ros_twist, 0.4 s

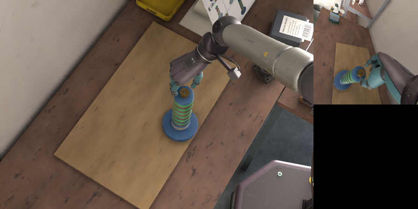R 545 -101 282, 0 0 -100, 81 58 0, 27, tips 15 18 124, 15 76 126, 6 44 74, -10 40 66, -21 39 60. Camera 515 514 1500, 7 -41 -91, -98 -20 1

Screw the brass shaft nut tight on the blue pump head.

twist: {linear: {x: 0.000, y: 0.000, z: -0.030}, angular: {x: 0.00, y: 0.00, z: -0.18}}
gripper: {position: 0.017}
thumb: {thumb_x: 0.000, thumb_y: 0.006, thumb_z: 0.000}
index: {index_x: 0.000, index_y: -0.015, index_z: 0.000}
middle: {middle_x: 0.000, middle_y: 0.000, middle_z: 0.000}
ring: {ring_x: 0.000, ring_y: 0.000, ring_z: 0.000}
little: {little_x: 0.000, little_y: 0.000, little_z: 0.000}
